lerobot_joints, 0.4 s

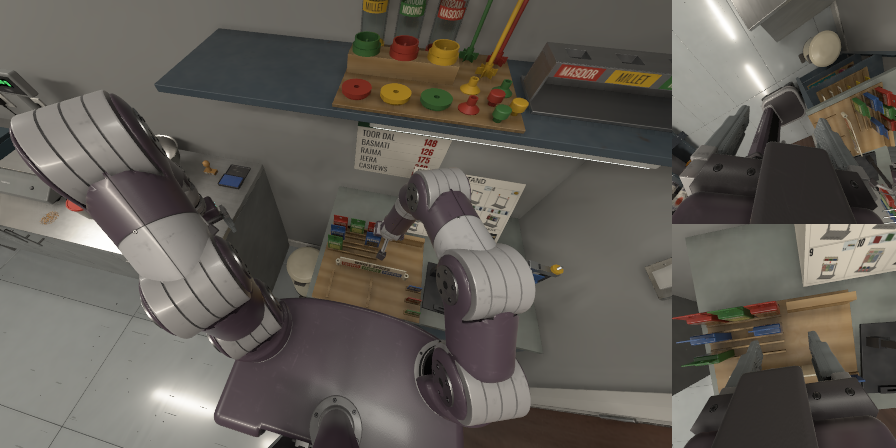R joints -21 45 38 85 39 -15 -20, 502 -57 186, 44 -1 -90, 3 -100 2, 67. L joints 50 1 31 113 0 34 -1, 254 423 391, 0 1 -100, 76 -65 0, 94. Torso joints 973. Base. Camera 10 18 984, 52 12 -85, 24 -97 0
{"right_j1.pos": -21.0, "right_j2.pos": 45.0, "right_j3.pos": 37.5, "right_j4.pos": 84.9, "right_j5.pos": 38.6, "right_j6.pos": -15.0, "right_j7.pos": -20.5, "right_grip.pos": 71, "left_j1.pos": 50.3, "left_j2.pos": 1.5, "left_j3.pos": 31.1, "left_j4.pos": 113.2, "left_j5.pos": -0.2, "left_j6.pos": 33.6, "left_j7.pos": -0.6, "left_grip.pos": 100, "t1.pos": 972.7, "forward.pos": 0.0, "left.pos": 0.0, "turn_left.pos": 0.0}

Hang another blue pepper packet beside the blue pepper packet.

{"right_j1.pos": -25.4, "right_j2.pos": 59.6, "right_j3.pos": 30.0, "right_j4.pos": 75.4, "right_j5.pos": 47.8, "right_j6.pos": -15.8, "right_j7.pos": -24.0, "right_grip.pos": 71, "left_j1.pos": 50.3, "left_j2.pos": 1.3, "left_j3.pos": 31.1, "left_j4.pos": 113.4, "left_j5.pos": -0.2, "left_j6.pos": 33.6, "left_j7.pos": -0.7, "left_grip.pos": 100, "t1.pos": 972.8, "forward.pos": 0.0, "left.pos": 0.0, "turn_left.pos": 0.0}
